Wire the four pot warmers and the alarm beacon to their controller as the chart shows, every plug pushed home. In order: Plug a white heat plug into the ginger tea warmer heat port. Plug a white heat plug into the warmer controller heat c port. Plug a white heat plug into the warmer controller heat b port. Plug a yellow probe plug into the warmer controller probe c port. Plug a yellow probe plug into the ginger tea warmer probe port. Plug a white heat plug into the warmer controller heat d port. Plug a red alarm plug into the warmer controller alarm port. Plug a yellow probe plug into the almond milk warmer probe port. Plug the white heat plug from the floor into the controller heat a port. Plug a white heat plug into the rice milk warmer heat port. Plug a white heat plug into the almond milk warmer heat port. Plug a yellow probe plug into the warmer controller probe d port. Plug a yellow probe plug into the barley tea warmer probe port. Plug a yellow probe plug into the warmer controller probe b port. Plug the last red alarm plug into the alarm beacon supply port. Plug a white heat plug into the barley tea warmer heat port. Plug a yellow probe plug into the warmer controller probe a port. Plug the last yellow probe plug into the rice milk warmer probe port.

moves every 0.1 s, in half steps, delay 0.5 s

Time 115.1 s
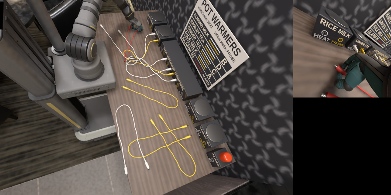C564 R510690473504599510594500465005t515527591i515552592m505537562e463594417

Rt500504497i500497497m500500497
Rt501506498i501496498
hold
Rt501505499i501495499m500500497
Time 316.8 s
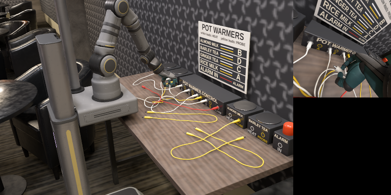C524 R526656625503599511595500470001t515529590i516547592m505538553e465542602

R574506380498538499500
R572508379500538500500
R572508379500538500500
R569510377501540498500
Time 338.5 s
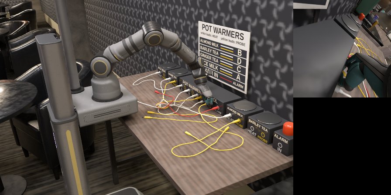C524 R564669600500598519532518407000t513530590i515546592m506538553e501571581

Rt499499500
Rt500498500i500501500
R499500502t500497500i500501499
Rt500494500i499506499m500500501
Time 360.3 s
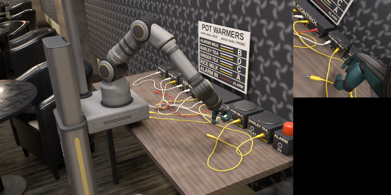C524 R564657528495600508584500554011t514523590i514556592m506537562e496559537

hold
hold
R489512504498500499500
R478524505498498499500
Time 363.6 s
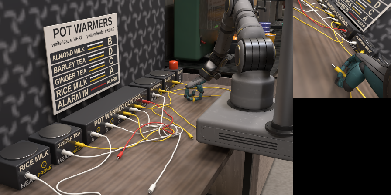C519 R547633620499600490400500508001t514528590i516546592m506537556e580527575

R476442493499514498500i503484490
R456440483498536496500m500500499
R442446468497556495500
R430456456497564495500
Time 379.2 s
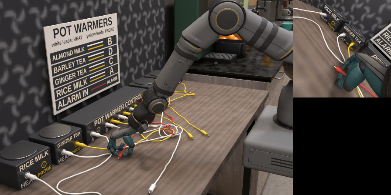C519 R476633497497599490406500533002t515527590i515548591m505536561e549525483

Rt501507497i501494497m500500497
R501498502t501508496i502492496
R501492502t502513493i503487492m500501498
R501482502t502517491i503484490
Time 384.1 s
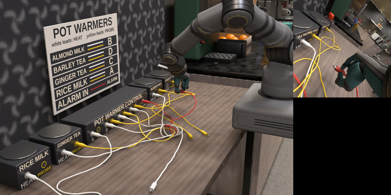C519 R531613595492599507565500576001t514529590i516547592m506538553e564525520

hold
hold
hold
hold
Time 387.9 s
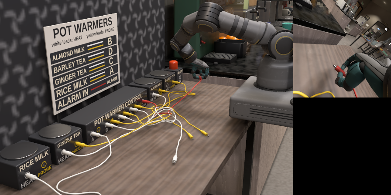C519 R559617646499599510600500503001t515529590i516547592m506538553e554537570

hold
hold
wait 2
R507500512500502500500
R514502522
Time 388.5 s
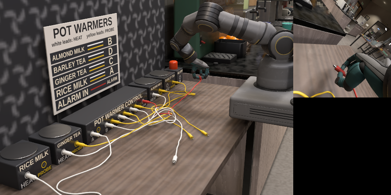C519 R559617646499599510600500503001t515529590i516547592m506538553e553537570

R521502534500504500500
R523502538
R526502538500504500500
R523502533
R514502522
R506500511
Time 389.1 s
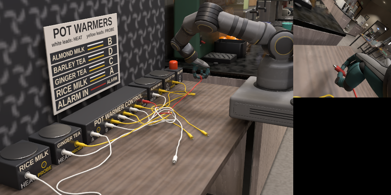C519 R561617650500599510600500502001t515529590i516547592m506538553e554538573

R502500504
hold
hold
hold
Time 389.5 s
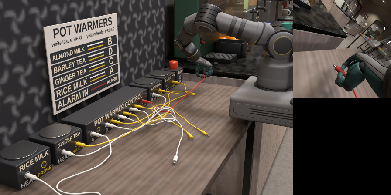C519 R565618656500599510600500500001t515529590i516547592m506538553e554539578

hold
hold
R502500504
R505500509
R507500512
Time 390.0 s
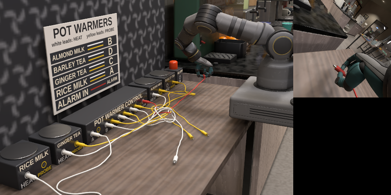C519 R565618656500599510600500500001t515529590i516547592m506538553e554539579

R508500511
R508500511
R508500511500502500500
R508500514
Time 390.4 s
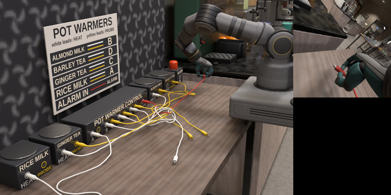C519 R565618656500599510600500500001t515529590i516547592m506538553e554539579

R508500514
R507500512
R508500511
R508500511
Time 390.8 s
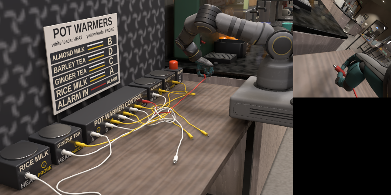C519 R566618658500599510600500500001t515529590i516547592m506538553e554540581

R509500513
R508500514500502500500
R508500514
R507500512
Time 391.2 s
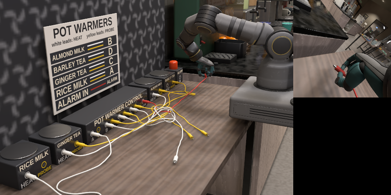C519 R568618660500599510600500499001t515529590i516547592m506538553e555540583

R508500511
R508502511
R508500511
R507500512500502500500
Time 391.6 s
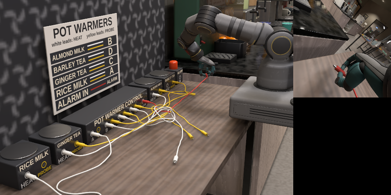C519 R569618663500599510600500498001t515529590i516547592m506538553e555541585

R507500512
R508500514
R509500513
R509500513
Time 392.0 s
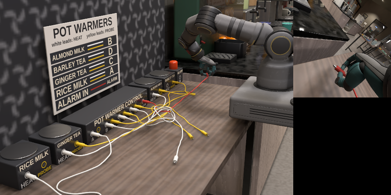C519 R570619665500599510600500498001t515529590i516547592m506538553e556542586

R507500512500502500500
R507500512
R508502511
R508502511
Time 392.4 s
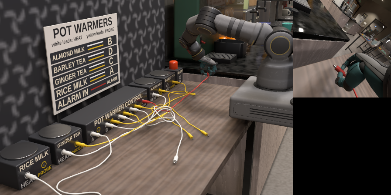C519 R572619667500599510600500497001t515529590i516547592m506538553e556542588

R507500512i503484488m500500499
R507500512
R509500513500502500500
R509500513
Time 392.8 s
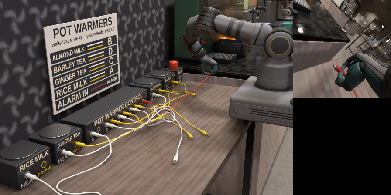C519 R573619669501599510600500496001t515529590i516547592m506538553e557543590

R508500514
R507500512
R508500511
R508500511
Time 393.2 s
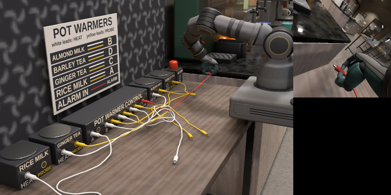C519 R574619671501599510600500496001t515529590i516547592m506538552e558544592

R507500512500502500500
R507500512
R509500513
R509500513
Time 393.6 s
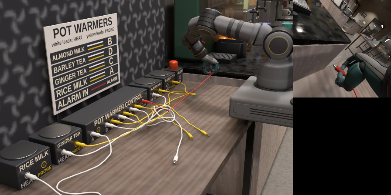C519 R576619673501599510600500495001t515529590i516547592m506538552e558545594

R507500512
R507500512
R508502511
R507502510
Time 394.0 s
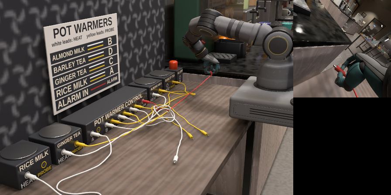C519 R577619675501599510600500494001t515529590i516547592m506538552e559545596

R504500507
hold
hold
hold
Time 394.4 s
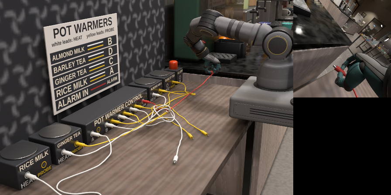C519 R578619677501599510600500494001t515529590i516547592m506538552e560546598

hold
hold
hold
hold
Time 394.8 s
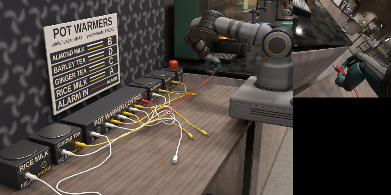C519 R579620678501599510600500494001t515529590i516547592m506538552e561546599

hold
hold
hold
hold
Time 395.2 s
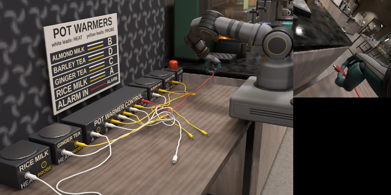C519 R579620678501599510600500494001t515529590i516547592m506538552e561546599

hold
hold
hold
hold
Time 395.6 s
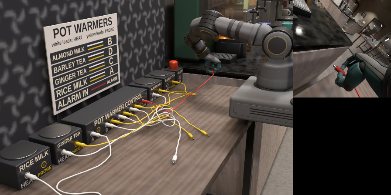C519 R579620678501599510600500494001t515529590i516547592m506538552e561546599

hold
hold
hold
hold
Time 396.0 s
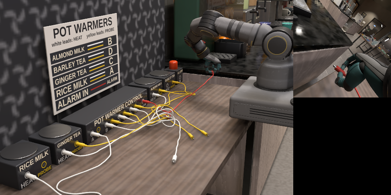C519 R579620678501599510600500494001t515529590i516547592m506538552e561546599

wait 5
R492498498500488500500
R484498495500474500500
R476498493501458502500
R473498492501446502500
R471500493500440500500
R472502495500438500500
R473502496500438500500
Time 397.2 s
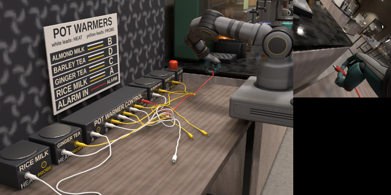C519 R577620678500599510600500505001t515529590i516547592m506538552e560545597

R473504496500440500500
R471504497500440500500
R471506497500440500500
R469508497500442500500
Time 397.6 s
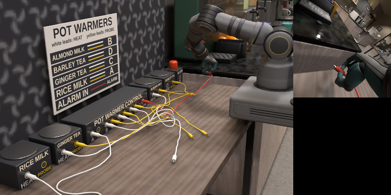C519 R572620676496599510593500537001t515529590i516547592m506538552e558539589

R467510498501446502500
R472508499501460502500
R479506500501474502500
R488504500500488500500
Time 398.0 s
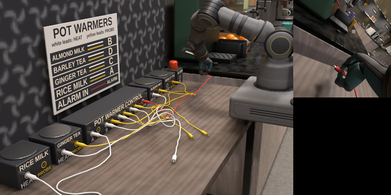C519 R566621676492599507568500573001t515529590i516547592m506538552e559533586

R494502501
hold
hold
hold
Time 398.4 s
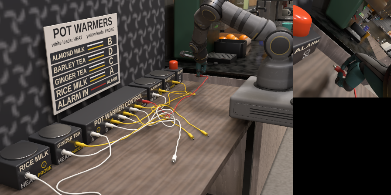C519 R561622675491599505549500587001t515529590i516547592m506538552e561529586

hold
hold
hold
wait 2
R486506508
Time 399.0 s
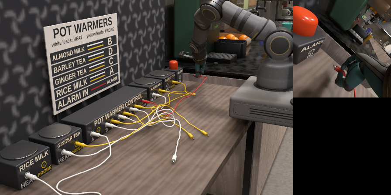C519 R561623675491599505548500588001t515529590i516547592m506538552e561529586

R470514516
R454520528500504500500
R445522532500506500500
R447516531500506500500
R453510526500504500500
R467504518
R479500511
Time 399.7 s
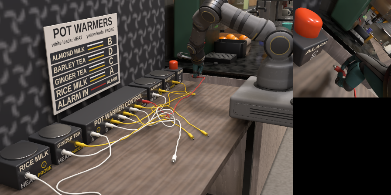C519 R556625678491599505549500587001t515529590i516547592m506538552e560533588

R488498507500500500500
R493500504
R493500504
hold
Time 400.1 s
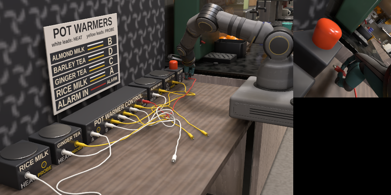C519 R547627683491599505552500586001t515529590i516547592m506538552e558541591

hold
R496498502
hold
hold
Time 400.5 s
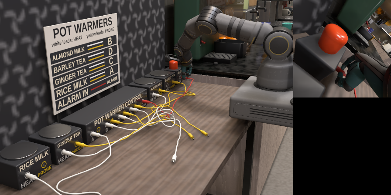C519 R545627684492600505552500586001t514529590i516547592m506538552e558543592

hold
R492500502
R489500504
R484500504
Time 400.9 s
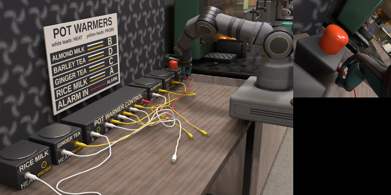C519 R545627684492600505552500585001t514529590i516547592m506538552e558543592

R482498505
R482500505
R482500505
R482500505
hold
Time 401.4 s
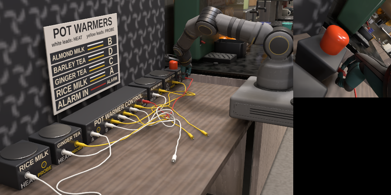C519 R544627684492600505552500585001t514529590i516547592m506538552e558543592

R488500502
hold
hold
R493500499
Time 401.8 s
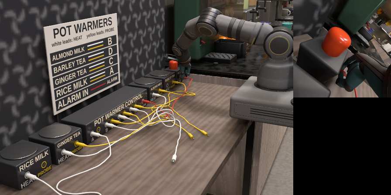C519 R543627685491599505552500585001t513529590i516547592m506538552e558544593

R496500497t503512494i502488492
Rt501504498i501495498
R496500497t499500500i500501500
Rt499499500
Rt500498500i500501500
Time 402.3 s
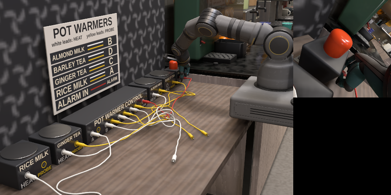C519 R543627685491600505552500585001t513529590i516547592m506538552e558544593

Rt500497500i500501499
Rt500494500i499505499m500500502
Rt501496500i499506499m500499505
Rt501499500i499505499
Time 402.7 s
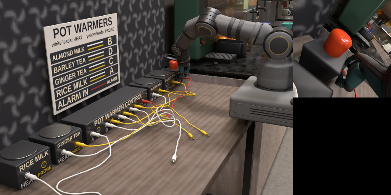C519 R542627684491599505552500585004t513528590i516550592m506538552e558544592

Ri499502500m500500505
R503498501i500499500m500500505
R503486501
R504470500t500498500i500501500m500499503
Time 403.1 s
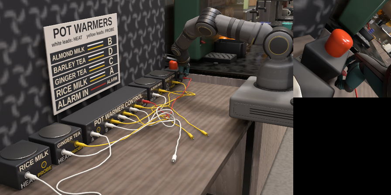C519 R542627684491599505552500586010t513523590i515554592m506538554e558544592

R509454495
R512448489500498500500
R505458479500488500500
R493468467500476500500
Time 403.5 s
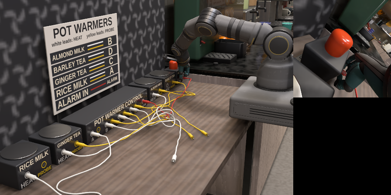C519 R542626684491600505552500586009t514524590i515555591m506537561e558543592

R476478436500462500500
R467480402498452501500
R463484374498448501500
R463488365499450498500
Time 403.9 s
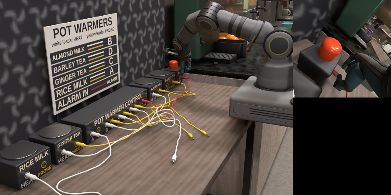C519 R544618682491599505550500587012t514522590i514557591m506536562e559536589

R466492362499454498500
R466494362499456498500
R467496361498458501500
R468496362498458501500
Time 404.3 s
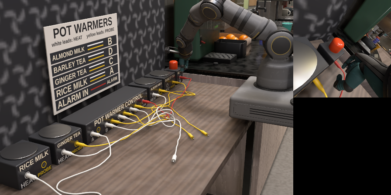C519 R538614663489599502520500598012t514522590i514557591m506536562e562523578

R468498362497458499500
R468498362499458498500
R469500360499458498500
R469500360498460501500
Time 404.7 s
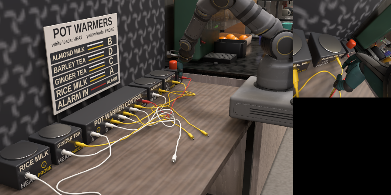C519 R532613640490599500495500600012t514522590i514557591m506536562e567514562

R472502360498460501500
R472502360498460501500
R474504360499458498500
R474504360499458498500
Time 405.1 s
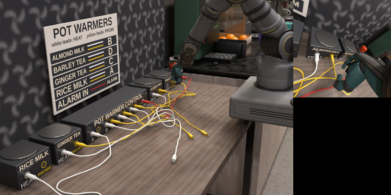C519 R526613610491600497465500594012t514522590i514557591m506536562e575510548

R476506360500458500500
R476506360498458501500
R479508361498458501500
R481510360497456499500
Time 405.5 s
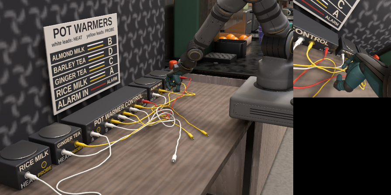C519 R521613587492599494444500583012t514522590i514557591m506536562e583509536

R486514362497456499500
R489516363498454501500
R498520371498454501500
R505522383498454501500
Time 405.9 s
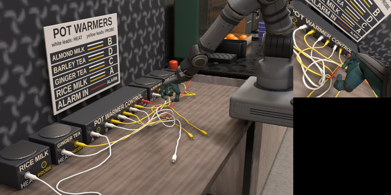C519 R516615557494600492422500562012t514522590i514557591m506536562e590510528

R511522416497462499500
R514518451498474501500
R512512480500486500500
hold
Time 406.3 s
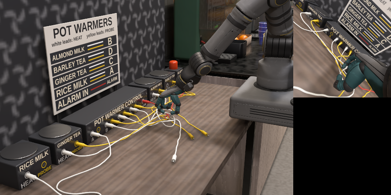C519 R515618535496599491409500540012t514522590i514557591m506536562e593513524

hold
hold
hold
hold
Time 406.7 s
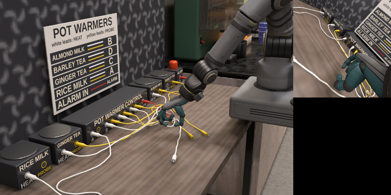C519 R517621522498599490402500522012t514522590i514557591m506536562e593514522

R499498503
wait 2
B498504500
B493515500
B487529501
B482540501
R499500498 B480544501
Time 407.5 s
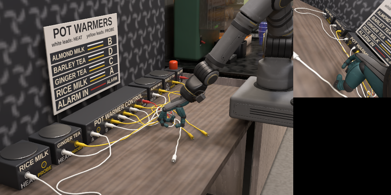C519 R517621523498599490402500522012t514522590i514557591m506536562e593514522

B481541501
B485531501
B492517500
hold
